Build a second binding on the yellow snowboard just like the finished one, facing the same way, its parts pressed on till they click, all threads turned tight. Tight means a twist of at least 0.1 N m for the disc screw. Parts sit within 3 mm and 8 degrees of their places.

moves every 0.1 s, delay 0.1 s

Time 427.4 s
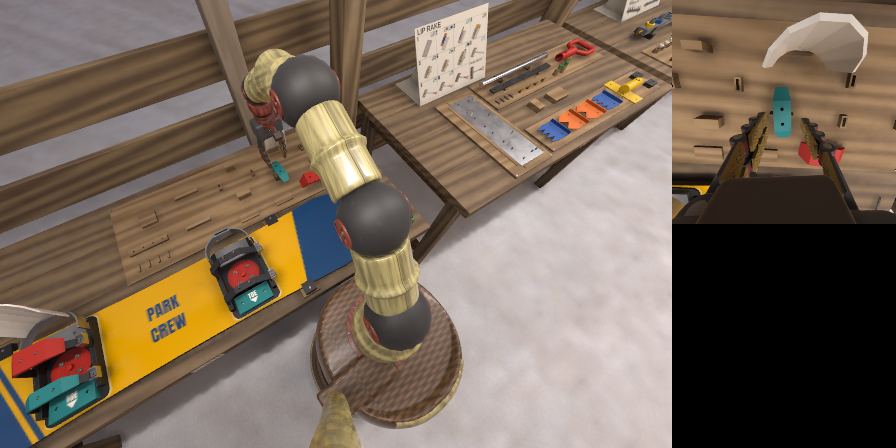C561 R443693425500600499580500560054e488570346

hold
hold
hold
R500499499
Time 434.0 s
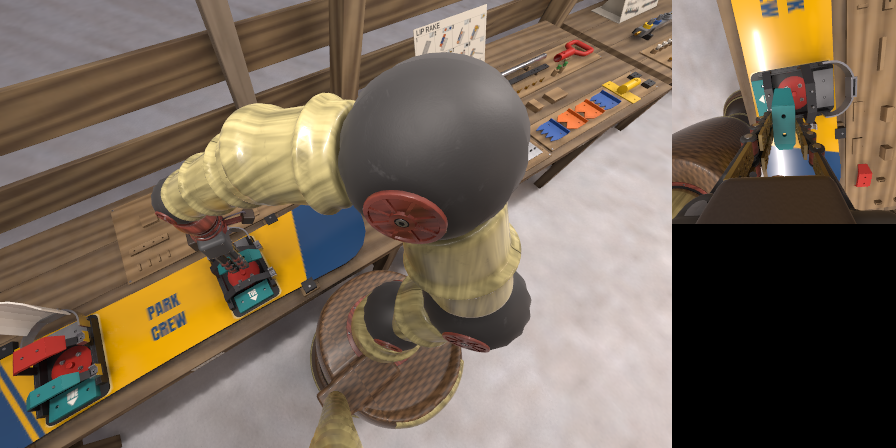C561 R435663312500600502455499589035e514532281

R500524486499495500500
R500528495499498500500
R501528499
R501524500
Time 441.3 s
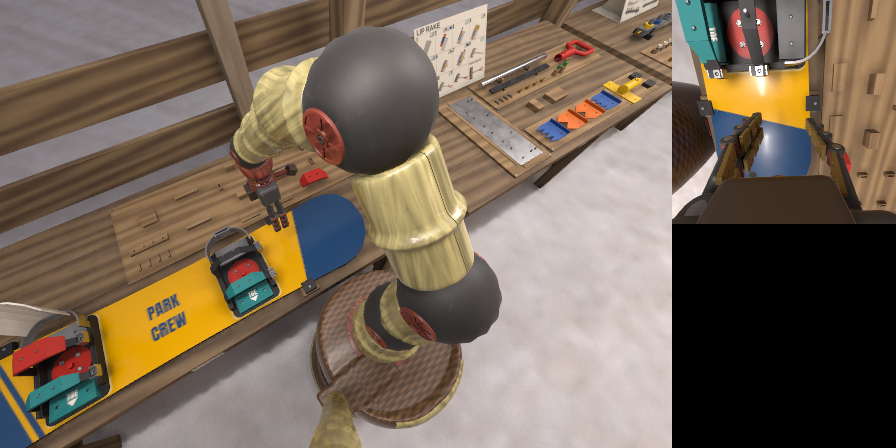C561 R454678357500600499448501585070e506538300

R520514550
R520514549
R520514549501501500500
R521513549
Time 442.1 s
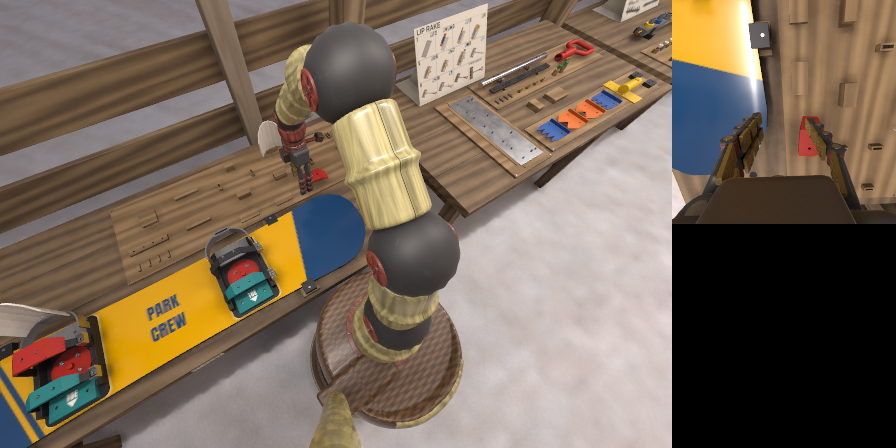C561 R469690398499600499449501586070e504551328

R518512543
R515510535
R509506519
hold
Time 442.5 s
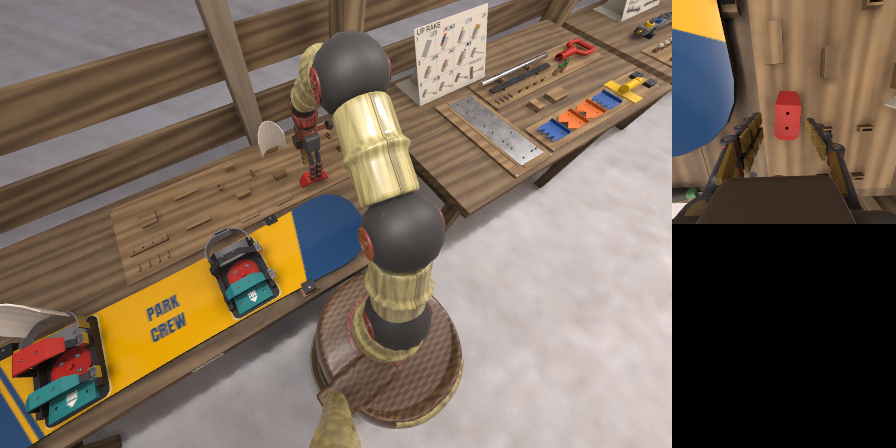C561 R476695416499600499449501586070e505559340

hold
hold
hold
hold
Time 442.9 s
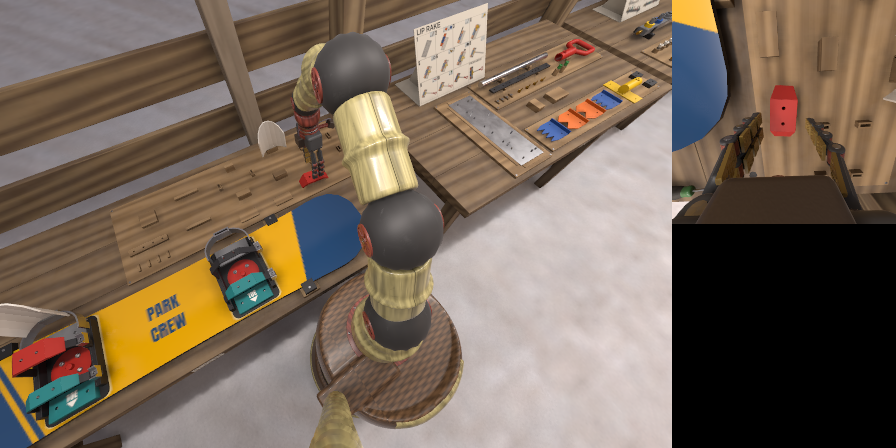C561 R477696418500600500449500586070e505560342

R499499500
R499499499
hold
hold
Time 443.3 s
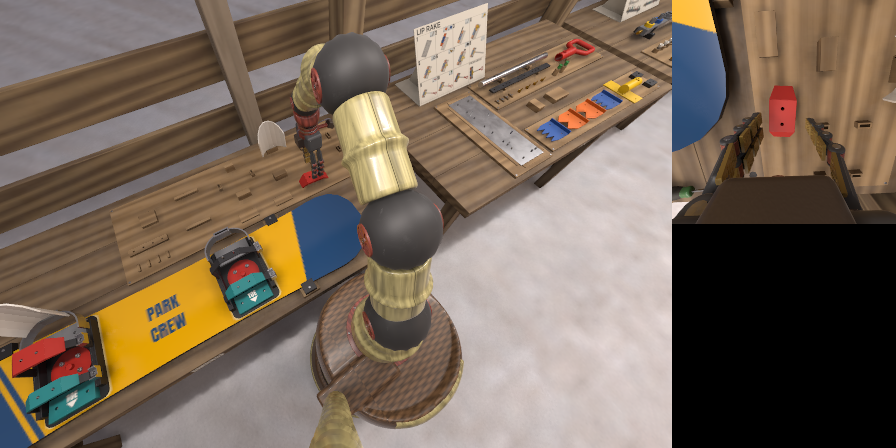C561 R476696418500600500449500586070e505560342

hold
R500508498500503500500
R500518498501505500500
R501522498501505500500
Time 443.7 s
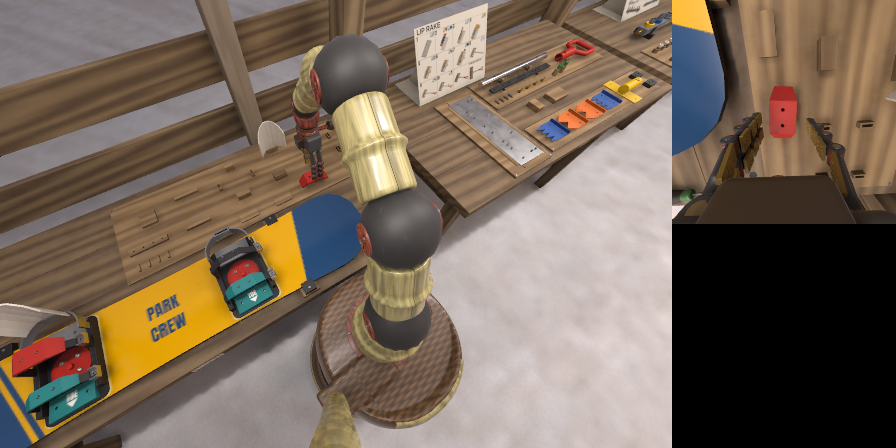C561 R476698418500600500450500587070e505561342

R501518498500505500500
R501515498
R500512498
R500506499
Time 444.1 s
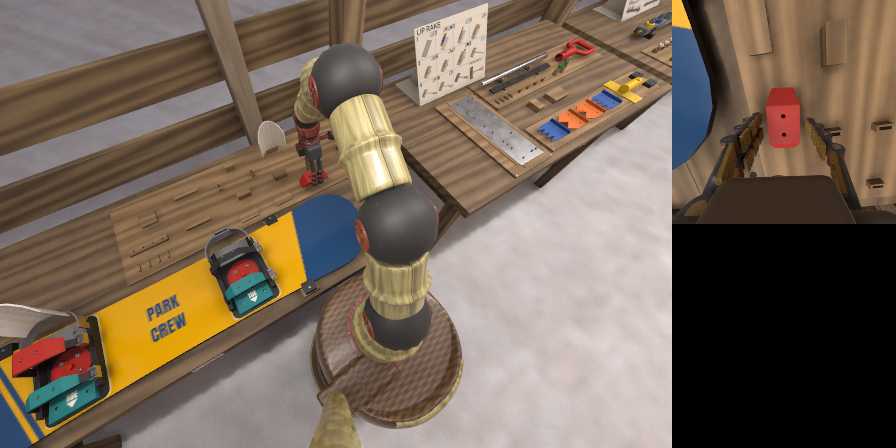C561 R477708417500600500456500590070e503565345

hold
hold
R500498498500500500460
R500499498500500500460
R500499499500500500460
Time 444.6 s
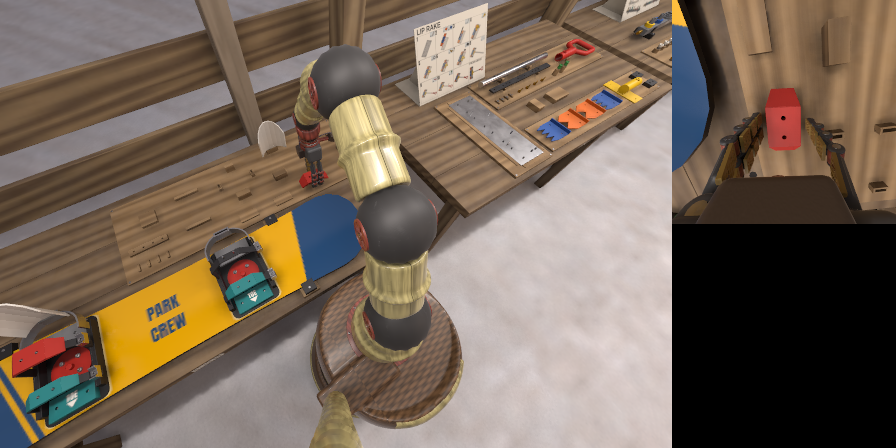C561 R476709418500600500456500590070e503566346

hold
hold
R501498499501500500460
R501498499501500500460
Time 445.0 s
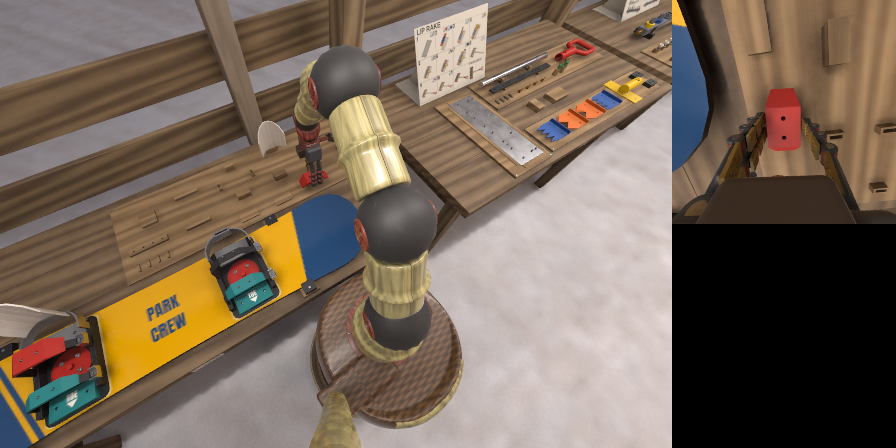C561 R476709418500600500456500590054e503566346

R500498498500500500460
R500498499500500500490
R500498499500500500490
R500496499500500500490
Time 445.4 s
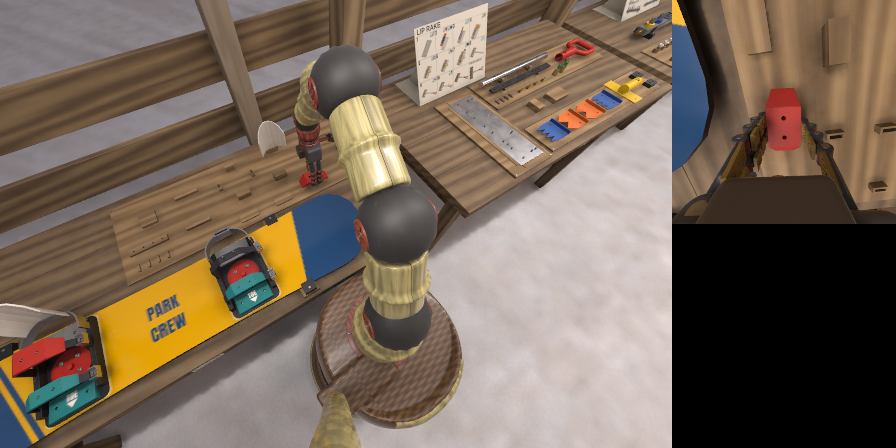C561 R477709418500600500456500590051e503566346

R500488499
R500481499
R500485499
R500494499
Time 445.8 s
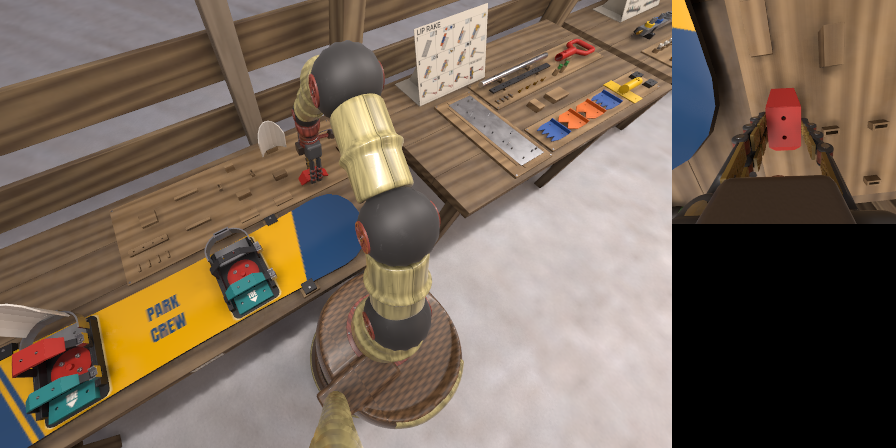C561 R476704418500600500456499590050e504564344

hold
hold
hold
hold
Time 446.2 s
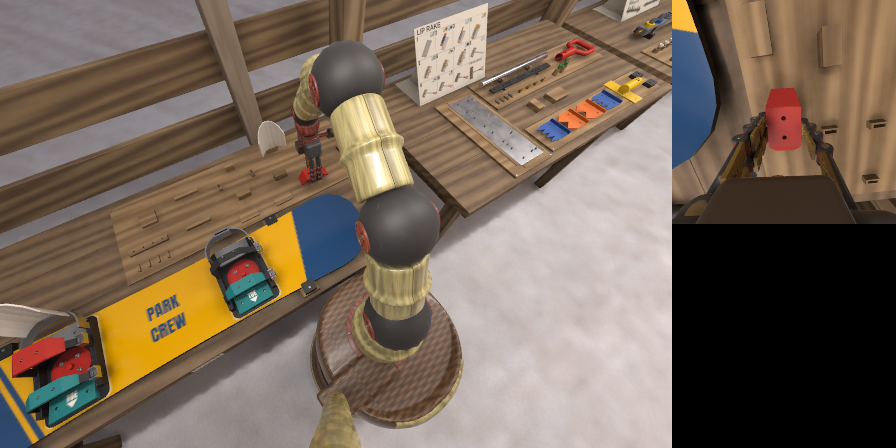C561 R476704418500600500456500590050e504564344

hold
hold
R501498499
R501497498
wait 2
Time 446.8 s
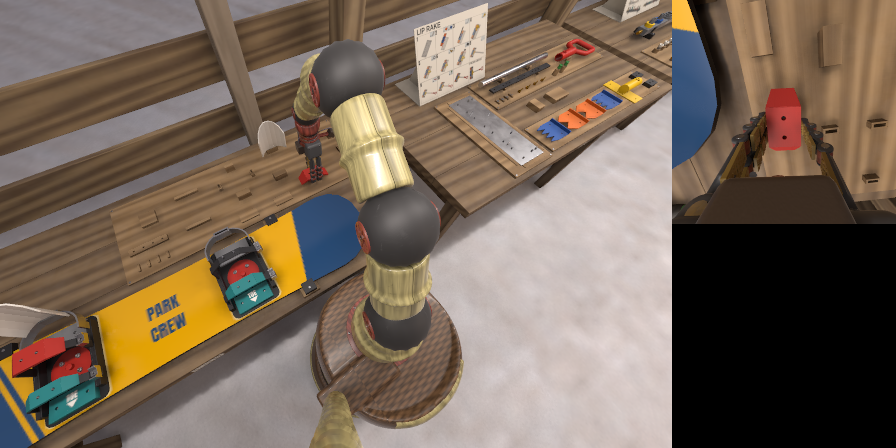C561 R477704417500600500456500590050e504563344

hold
hold
R492492486
R484485472
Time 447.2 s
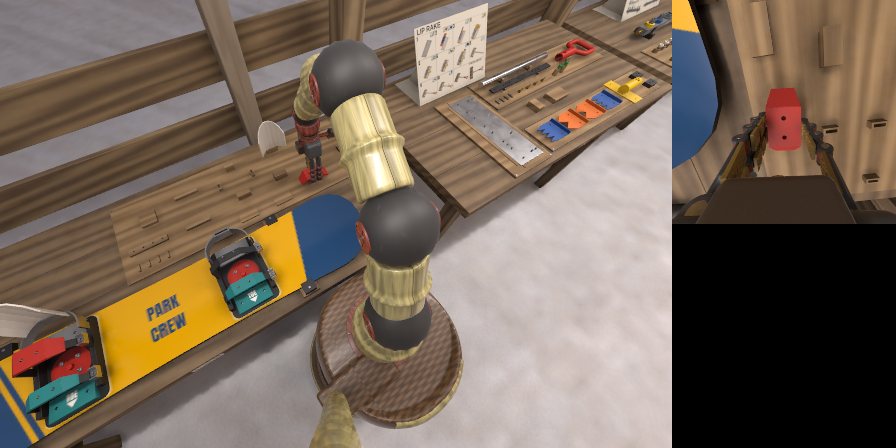C561 R476703417500600500456500590050e504563344

R479479461500499500500
R476478456
R475478455499498500500
R475479455
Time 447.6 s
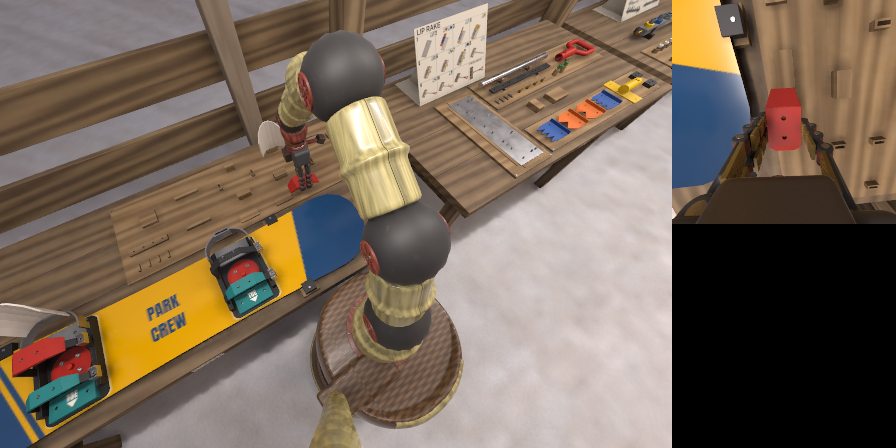C561 R468696403500600501455499589050e502555333

R475478456499499500500
R475478456499499500500
R475478455499498501500
R475478455499498501500
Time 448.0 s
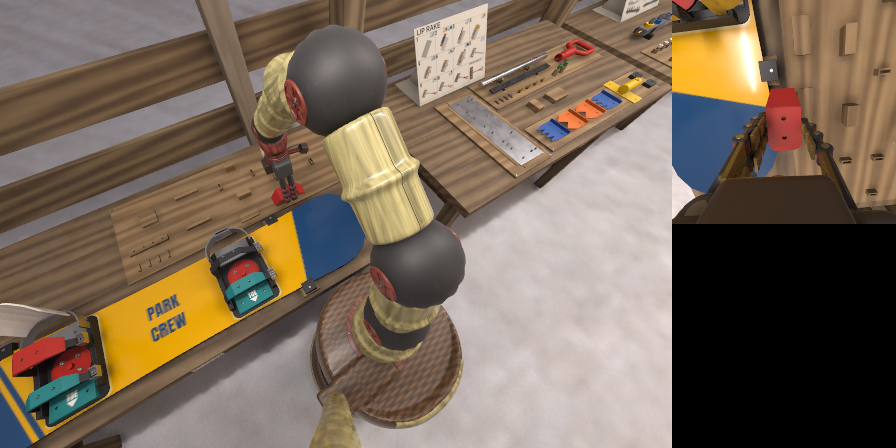C561 R457687384501600501453499589050e500547319

R475477455
R475477456499498500500
R475478456
R476478456
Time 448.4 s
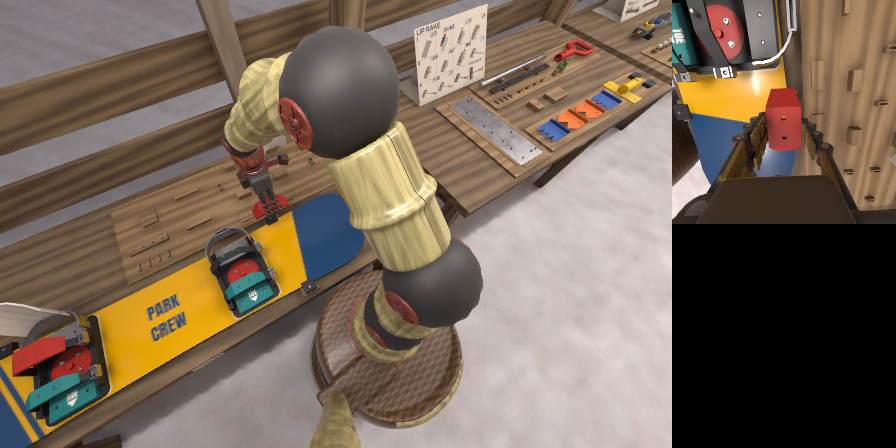C561 R445677363500600502451499587050e501541306

R476478456499499500500
R476477455499498501500
R475477455498498501500
R475478456
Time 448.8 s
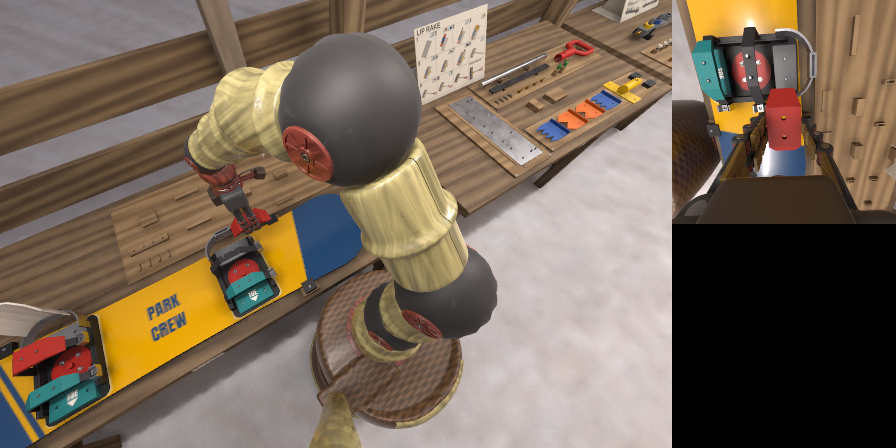C561 R434668344500600502449499586050e503537295

R476482459499499500500
R479488462499498500500
R485503471
R491518482
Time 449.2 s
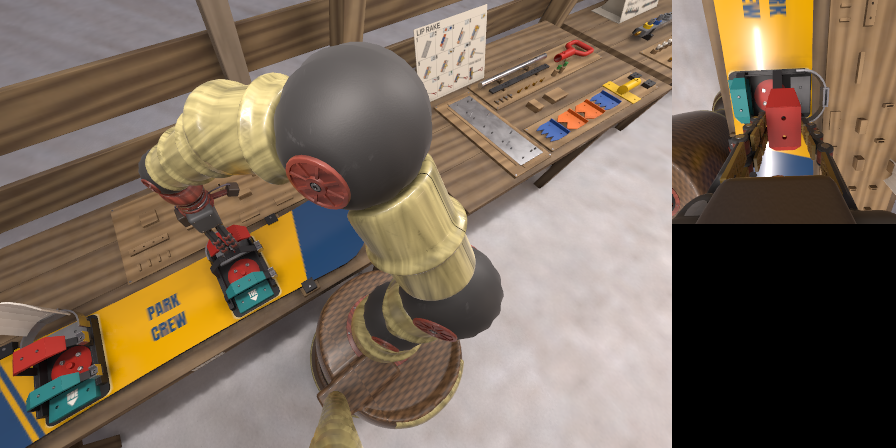C561 R424662327501600501447499585050e503535288

R496527492
R499525498
R502515500
hold
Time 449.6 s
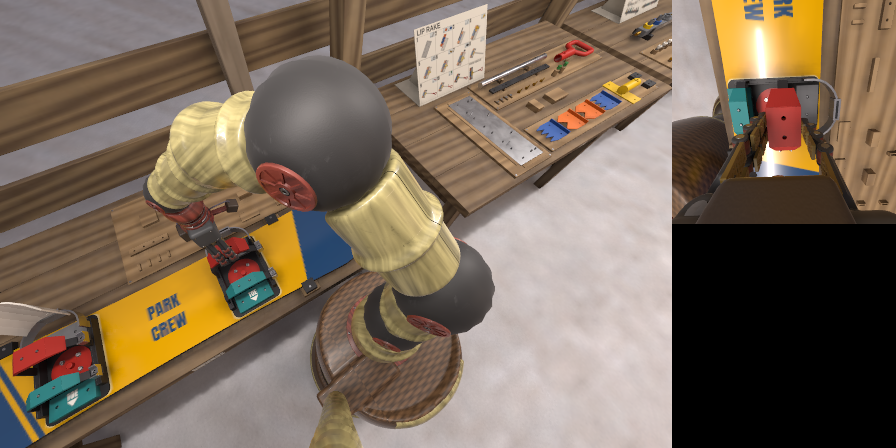C561 R423673324501600500447501585050e497538290

hold
hold
hold
hold
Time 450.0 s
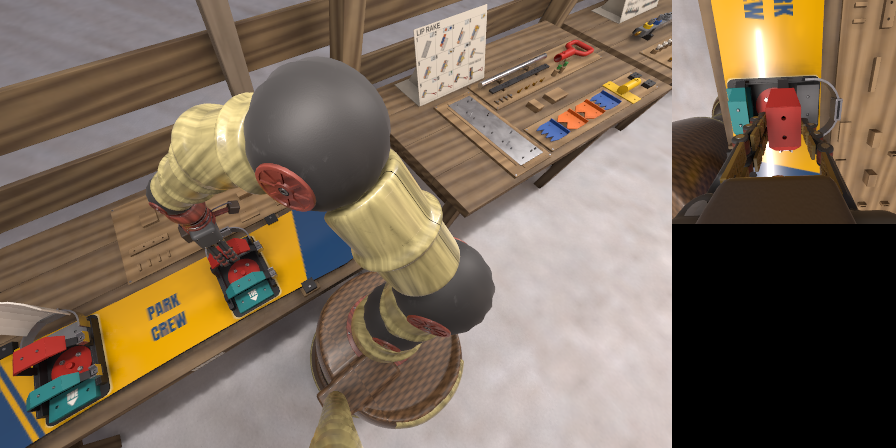C561 R423674324500600500447500585050e497538290

R501499501
hold
hold
hold
R502502499
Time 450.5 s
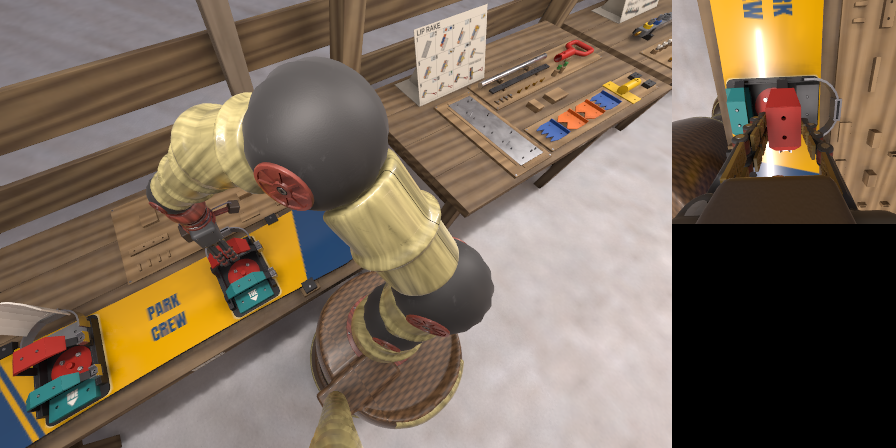C561 R423674324500600500447500585050e497538290

R502505499500500501500
R501507500
R501506500
R502505500
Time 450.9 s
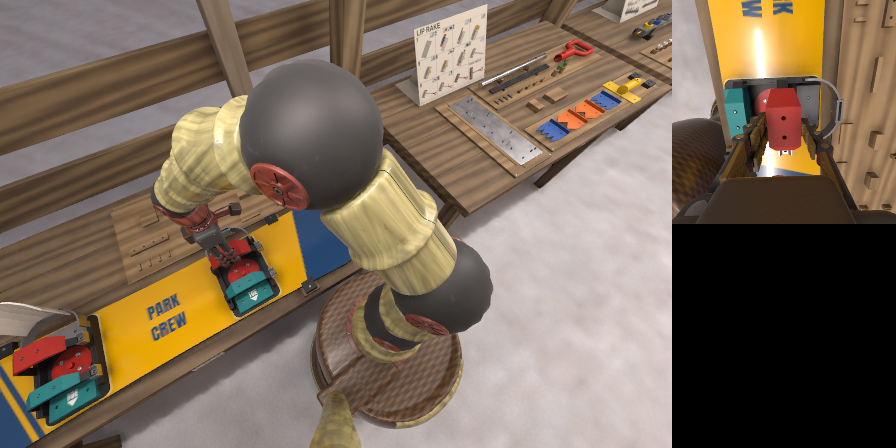C561 R423676324500600500447500585050e496539291

R502505500
hold
hold
hold
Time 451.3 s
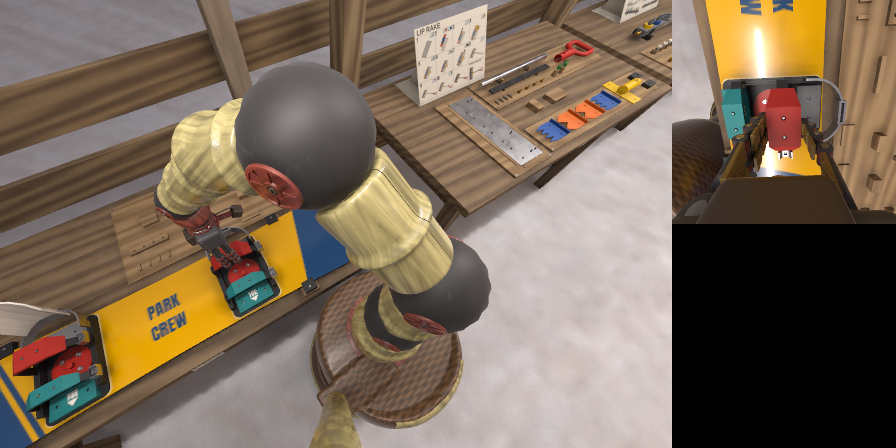C561 R423678324500600500447500585050e495539291

hold
R502505500
R502510500
R502515500
R502518500
R502518500
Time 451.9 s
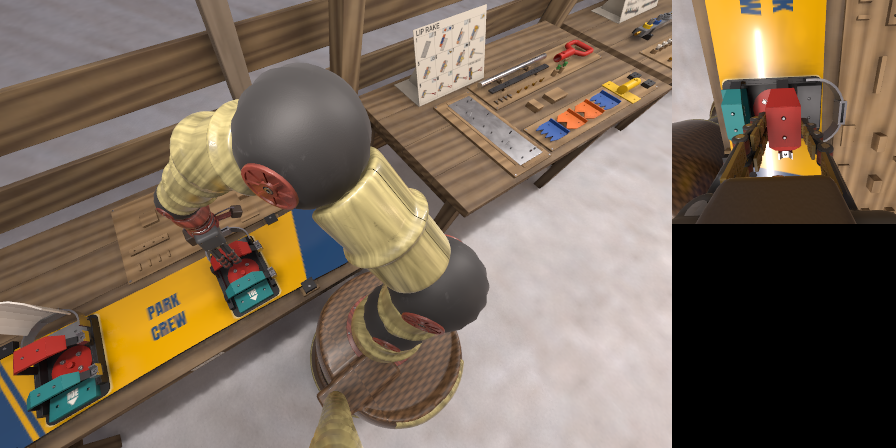C561 R421679325500600500447500585051e492540292

hold
hold
R502510500
R502503500
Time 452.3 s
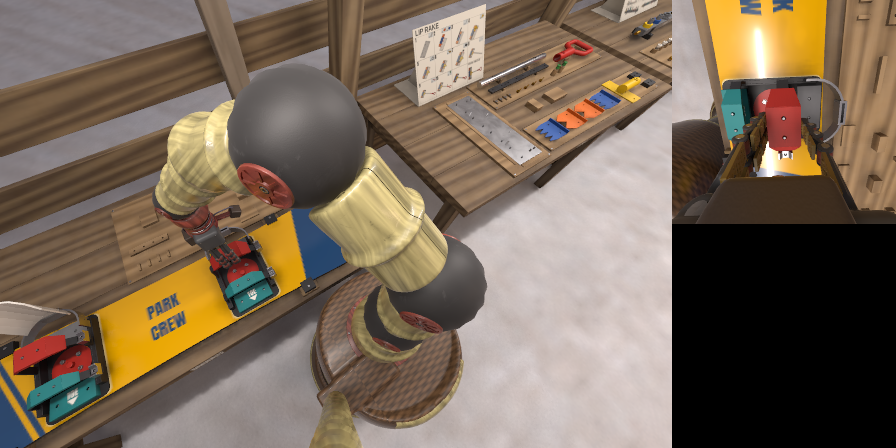C561 R421679325500600500447500585051e491540293

R502499500
R502496500
R502495500
hold
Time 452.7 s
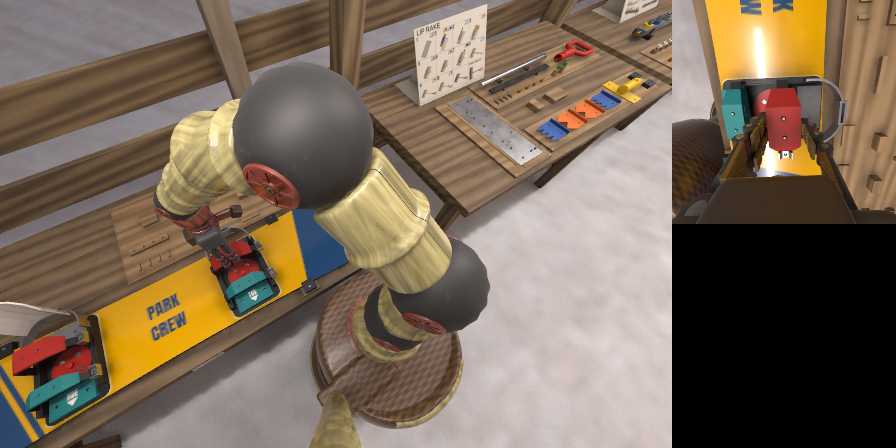C561 R423679324500600500447500585050e494540291

hold
R502497500
R502498500500500500511
hold
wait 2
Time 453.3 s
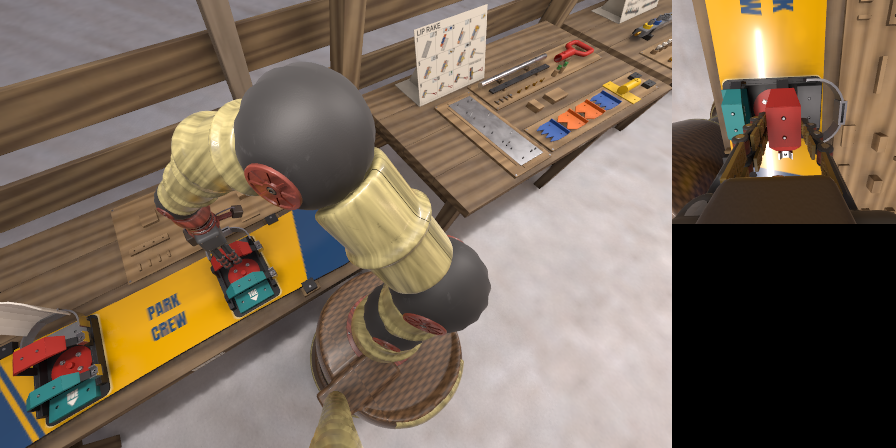C561 R423679324500600500447500585050e495539291

hold
hold
hold
hold
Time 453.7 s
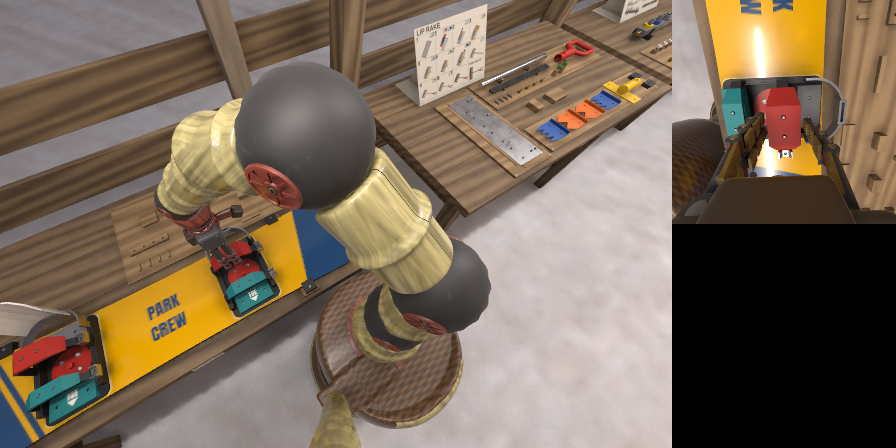C561 R423679324500600500447500585062e494539291

hold
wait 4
R502499499
hold
hold
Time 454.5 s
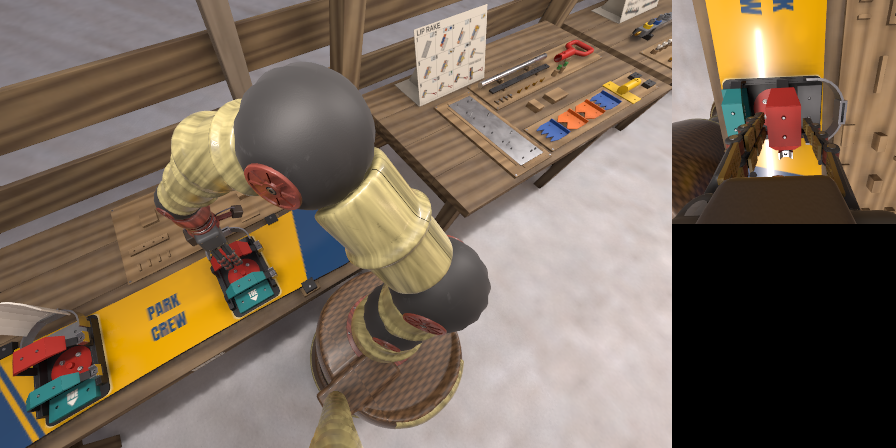C561 R423679324500600500447500585062e494540291

hold
R502486501
R502476506500500500481
R503477522501500501500
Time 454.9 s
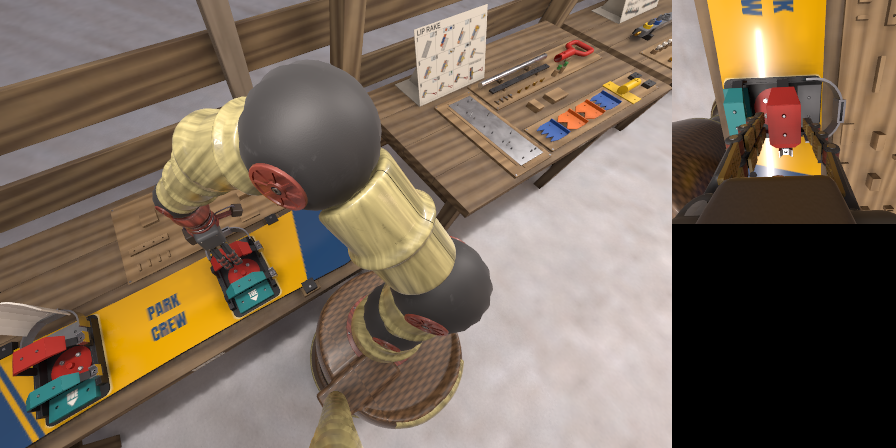C561 R423675324500600500447500585062e496539291

R505485539
R506492550501501500500
R505495554502501500500
R506496554502501500500
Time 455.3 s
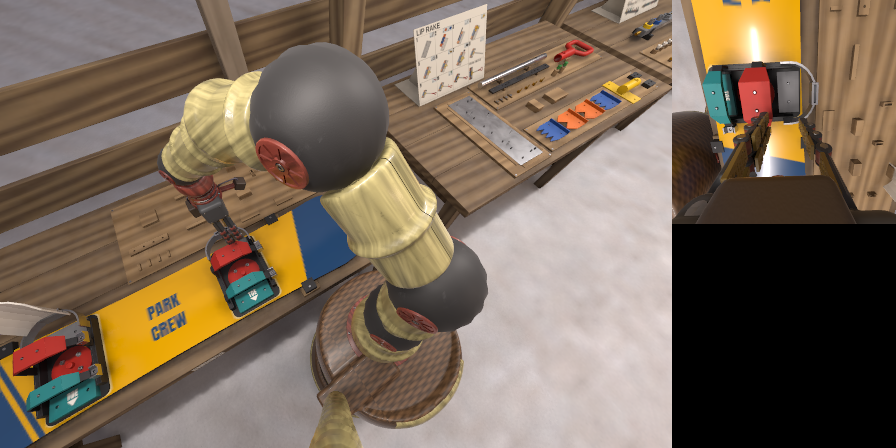C561 R424670342499600501448499585044e497538295

R506495553502501501500
R507495553502501501500
R507496553503501501500
R506496553
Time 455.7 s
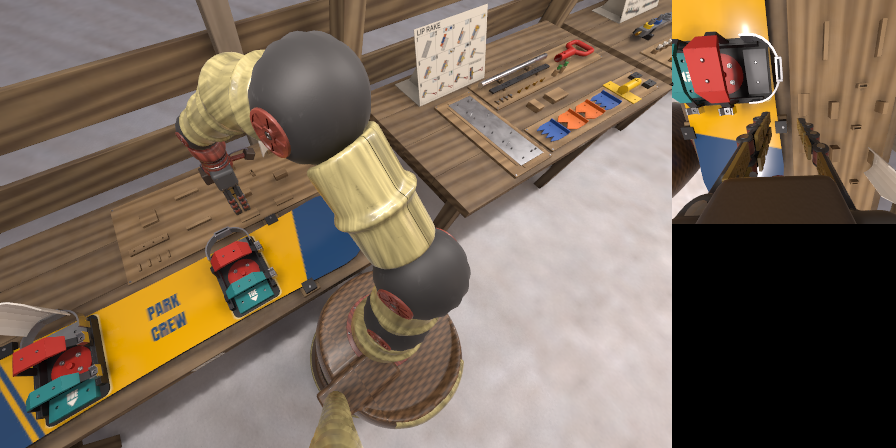C561 R426669364498600502449497586043e495541304

R506495553
R506495554502501501500
R506496554503501501500
R506496553503501501500
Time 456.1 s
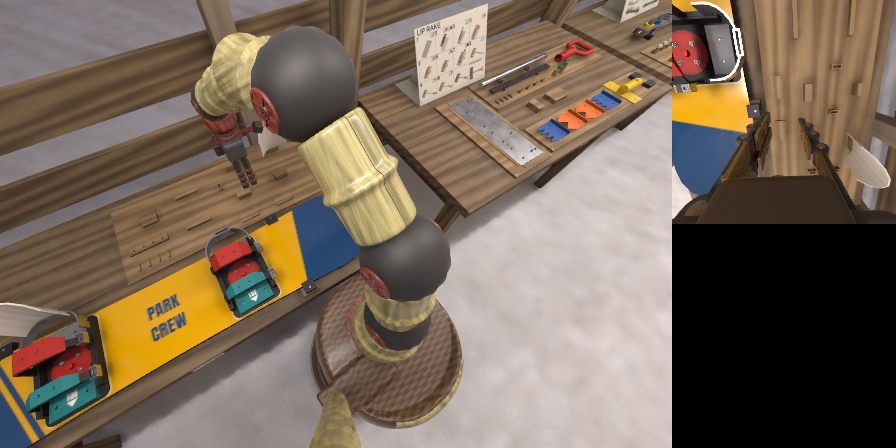C561 R428668384497600503450496586043e492545315

R506495553
R506496553502501500500
R506496553503501501500
R506496553503501501500
